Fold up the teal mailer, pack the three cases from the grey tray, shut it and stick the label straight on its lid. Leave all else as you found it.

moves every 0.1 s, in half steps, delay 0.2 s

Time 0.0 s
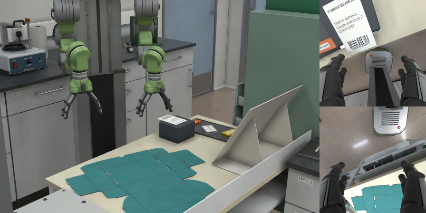C519 R417659691500600500590500543126t518426647i518574647m482574647r482426647e394623759 L492672732500600500410500457126t518574647i518426647m482426647r482574647e481625807

R500498502 L500498502
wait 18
B501498501
B502492505
B504483510
B506474515
B508466520
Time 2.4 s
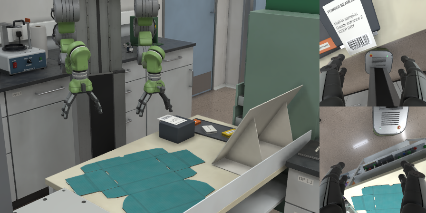C519 R417659690500600500590500544126t518426647i518574647m482574647r482426647e392623757 L492672732500600500410500456126t518574647i518426647m482426647r482574647e478625805

L492500496 B510459524
B512453528
B513448531
B514443534
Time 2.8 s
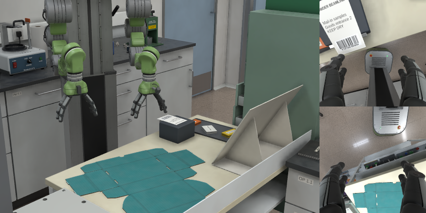C519 R411659679500600500587500550126t518426647i518574647m482574647r482426647e382623743 L483672726500600500413500450126t518574647i518426647m482426647r482574647e465625798

B515440535
B516438536
B516438537
B516438537
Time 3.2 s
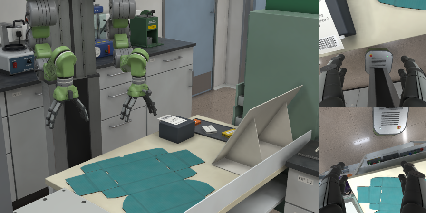C519 R405659661500600500581500558126t518426647i518574647m482574647r482426647e369623721 L472672715500600500419500442126t518574647i518426647m482426647r482574647e445625784

B516439536
B515442534
B514447532
B512452529
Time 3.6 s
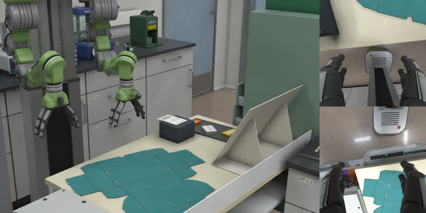C519 R400659640500600500574500567126t518426647i518574647m482574647r482426647e358623697 L460672702500600500426500433126t518574647i518426647m482426647r482574647e427625768

B510457525
B509463521
B507471517
B505480513
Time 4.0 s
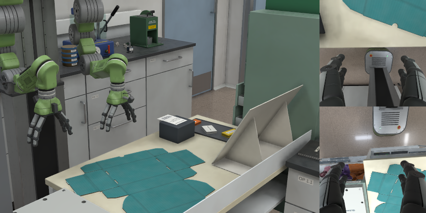C519 R398660625500600500568500573126t518426647i518574647m482574647r482426647e351623679 L453672691500600500431500427126t518574647i518426647m482426647r482574647e415625756

B503488508
hold
hold
hold
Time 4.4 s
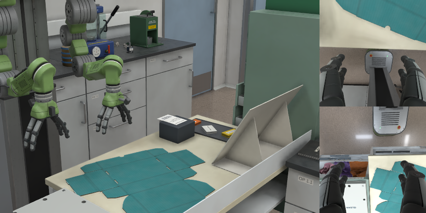C519 R398660619500600500566500575126t518426647i518574647m482574647r482426647e350623674 L451672686500600500434500425126t518574647i518426647m482426647r482574647e411625752

hold
hold
hold
R532508472494498496500t500504500i500496500m500496500r500504500e520508478 L526498464492496492500t500496500i500504500m500504500r500496500e500498500
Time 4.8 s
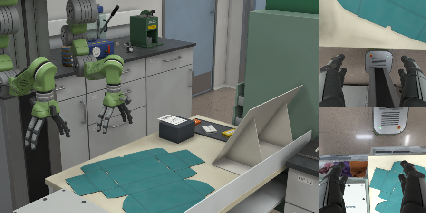C519 R398659620500600500566500575126t518426647i518574647m482574647r482426647e350623674 L451672688500600500434500425126t518574647i518426647m482426647r482574647e412625752

R567514445488494492500t500509500i500491500m500491500r500509500 L555498431482492484500t500490500i500510500m500510500r500490500
R585518433486492490500t500512500i500488500m500488500r500512500 L569498415478490482500t500488500i500512500m500512500r500488500
R587518431486494490500t500510500i500489500m500489500r500511500 L571498413478490482500t500490500i500511500m500511500r500489500
R585516431486494488500t500507500i500490500m500490500r500510500e545504457 L569498415478490480500t500493500i500510500m500510500r500490500
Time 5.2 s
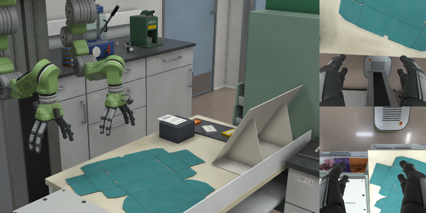C519 R407662612503600495564502577119t518432647i518567647m482567647r482433647e358627666 L459672678507599492437499423118t518567647i518433647m482433647r482567647e416626745

R581516433484494488500t500506500i500496500m500496500r500504500 L569498415476490478500t500494500i500504500m500504500r500496500
R579514435484492486500t500505500i500496500m500496500r500504500 L565496417476490478500t500495500i500504500m500504500r500496500
R581514435484492486500t500498500i500495500m500495500r500505500 L565496417476490480500t500502501i500506501m500506501r500494501
R583516433484494488500t500509501i500477500m500477500r500523500 L567498415476490480500t500491501i500523500m500523500r500477500
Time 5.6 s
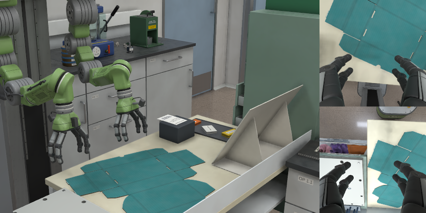C519 R426666597510598486560505580099t518443647i518557647m482557647r482443647e368628656 L475672658522595478442495419098t518557647i518443647m482443647r482557647e422629735

R583518433484494488500t500500499i500499500m500499500r500501500 L569498415476490480500t500500499i500501500m500501500r500499500
R583518433484492488500t500509500i500491500m500491500r500509500 L569498415476490480500t500492500i500509500m500509500r500491500
R581518435484492488500t500497499i500511499m500511499r500489499 L567498415476490478500t500503499i500489499m500489499r500511499
R581516435484494488500 L565498415476490478500
